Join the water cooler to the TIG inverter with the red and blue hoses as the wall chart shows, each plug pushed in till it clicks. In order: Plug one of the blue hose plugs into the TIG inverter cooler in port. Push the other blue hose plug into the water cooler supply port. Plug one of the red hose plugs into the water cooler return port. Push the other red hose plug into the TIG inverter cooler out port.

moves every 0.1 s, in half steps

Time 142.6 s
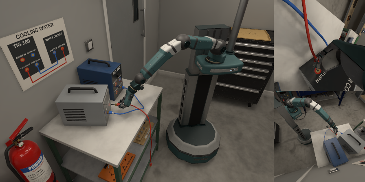C537 R464700484427560532496543410004t515534624i515560625m507545563e569607525

hold
hold
hold
hold
hold
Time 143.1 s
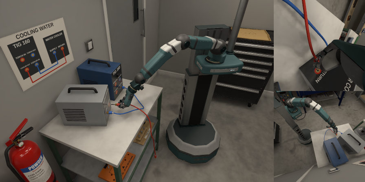C537 R464700484427560532496543410004t515534624i515560625m507545563e569607525

hold
hold
hold
hold
hold
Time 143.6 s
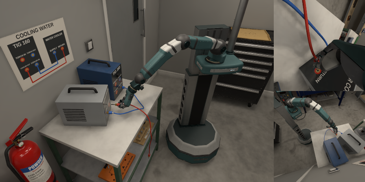C537 R464700484427560532496543410004t515534624i515560625m507545563e569607525

hold
hold
hold
hold
hold
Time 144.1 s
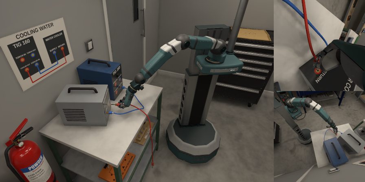C537 R464700484427560532496543410004t515534624i515560625m507545563e569607525

hold
hold
hold
hold
hold
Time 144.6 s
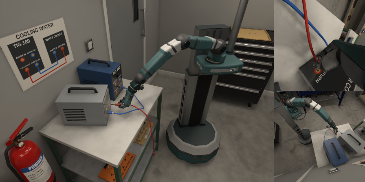C537 R464700484427560532496543410004t515534624i515560625m507545563e569607525

hold
hold
hold
hold
hold
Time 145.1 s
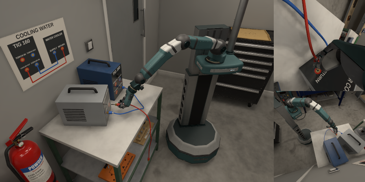C537 R464700484427560532496543410004t515534624i515560625m507545563e569607525

hold
hold
hold
hold
hold
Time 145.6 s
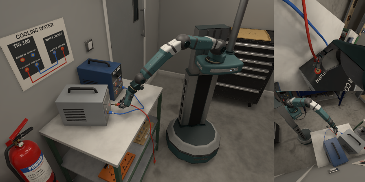C537 R464700484427560532496543410004t515534624i515560625m507545563e569607525

hold
hold
hold
hold
hold
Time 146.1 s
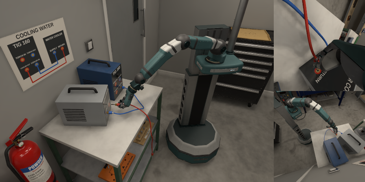C537 R464700484427560532496543410004t515534624i515560625m507545563e569607525

hold
hold
hold
hold
hold
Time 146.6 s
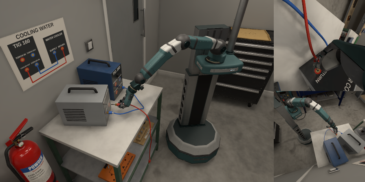C537 R464700484427560532496543410004t515534624i515560625m507545563e569607525

hold
hold
hold
hold
hold
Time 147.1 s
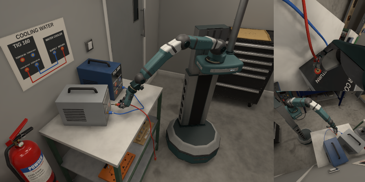C537 R464700484427560532496543410004t515534624i515560625m507545563e569607525

hold
hold
hold
hold
hold
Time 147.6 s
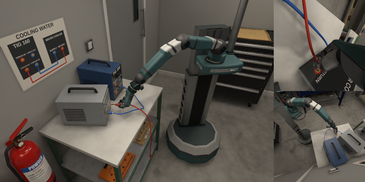C537 R464700484427560532496543410004t515534624i515560625m507545563e569607525

hold
hold
hold
hold
hold
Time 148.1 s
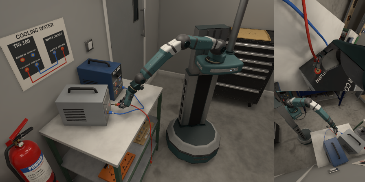C537 R464700484427560532496543410004t515534624i515560625m507545563e569607525

hold
hold
hold
hold
hold
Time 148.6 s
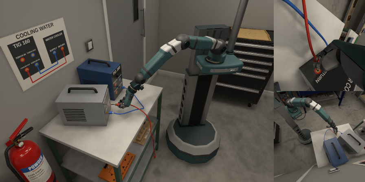C537 R464700484427560532496543410004t515534624i515560625m507545563e569607525

hold
hold
hold
hold
hold
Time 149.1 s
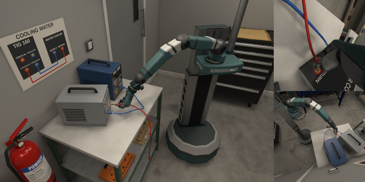C537 R464700484427560532496543410004t515534624i515560625m507545563e569607525

hold
hold
hold
hold
hold
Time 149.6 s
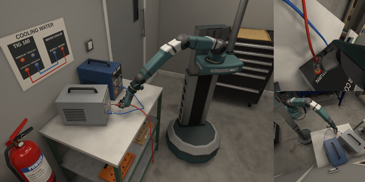C537 R464700484427560532496543410004t515534624i515560625m507545563e569607525

hold
hold
hold
hold
hold
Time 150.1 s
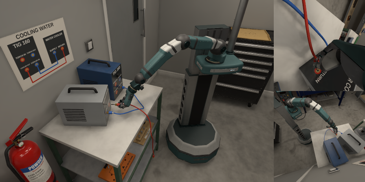C537 R464700484427560532496543410004t515534624i515560625m507545563e569607525

hold
hold
hold
hold
hold
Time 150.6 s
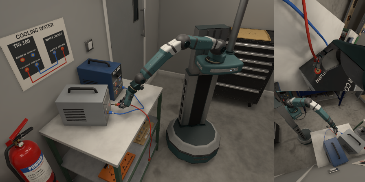C537 R464700484427560532496543410004t515534624i515560625m507545563e569607525

hold
hold
hold
hold
hold
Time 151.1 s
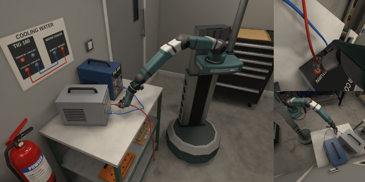C537 R464700484427560532496543410004t515534624i515560625m507545563e569607525

hold
hold
hold
hold
hold
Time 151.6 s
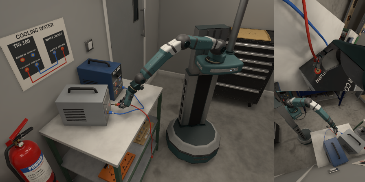C537 R464700484427560532496543410004t515534624i515560625m507545563e569607525

hold
hold
hold
hold
hold
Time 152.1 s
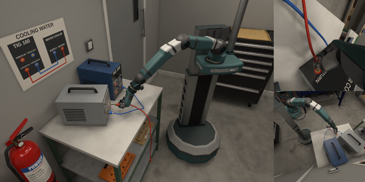C537 R464700484427560532496543410004t515534624i515560625m507545563e569607525

hold
hold
hold
hold
hold
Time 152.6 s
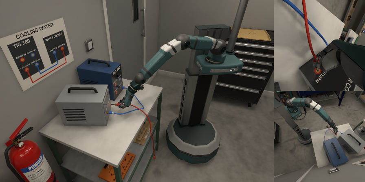C537 R464700484427560532496543410004t515534624i515560625m507545563e569607525

hold
hold
hold
hold
hold
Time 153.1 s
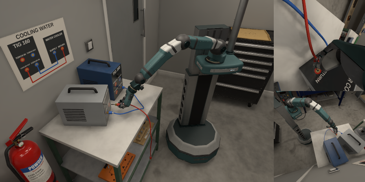C537 R464700484427560532496543410004t515534624i515560625m507545563e569607525

hold
hold
hold
hold
hold
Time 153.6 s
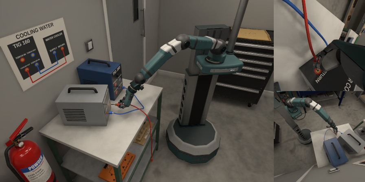C537 R464700484427560532496543410004t515534624i515560625m507545563e569607525

hold
hold
hold
hold
hold
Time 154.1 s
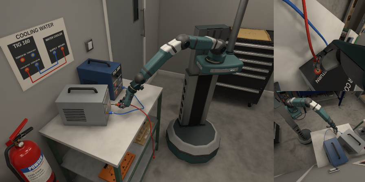C537 R464700484427560532496543410004t515534624i515560625m507545563e569607525

hold
hold
hold
hold
hold
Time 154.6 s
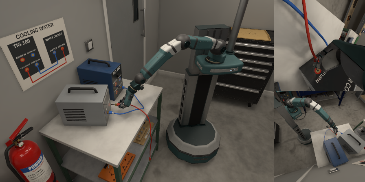C537 R464700484427560532496543410004t515534624i515560625m507545563e569607525

R490498493
R483498490
R488500492
hold
R500498500
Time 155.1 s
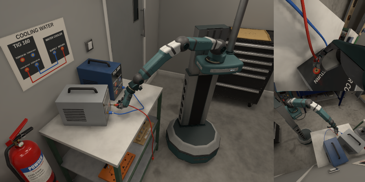C537 R462700482427560532496543410004t516534624i515560625m507545563e568610524

hold
hold
hold
hold
hold
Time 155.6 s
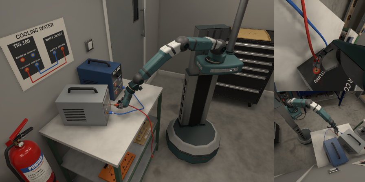C537 R462700482427560532496543410004t516534624i515560625m507545563e568610524

hold
hold
hold
hold
hold
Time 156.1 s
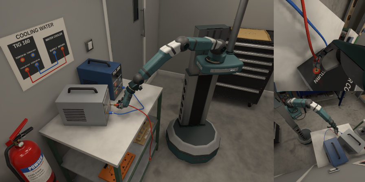C537 R462700482427560532496543410004t516534624i515560625m507545563e568610524

hold
hold
hold
hold
hold
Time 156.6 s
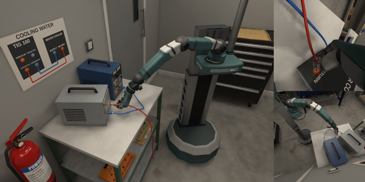C537 R462700482427560532496543410004t516534624i515560625m507545563e568610524

hold
hold
hold
hold
hold
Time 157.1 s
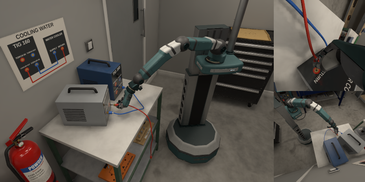C537 R462700482427560532496543410004t516534624i515560625m507545563e568610524

hold
hold
hold
hold
hold
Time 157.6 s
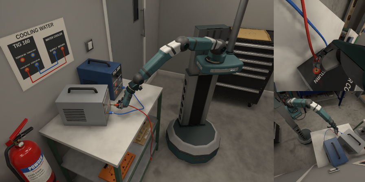C537 R462700482427560532496543410004t516534624i515560625m507545563e568610524

hold
hold
hold
hold
hold
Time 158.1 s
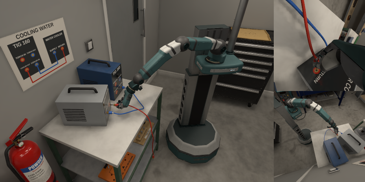C537 R462700482427560532496543410004t516534624i515560625m507545563e568610524

hold
hold
hold
hold
hold
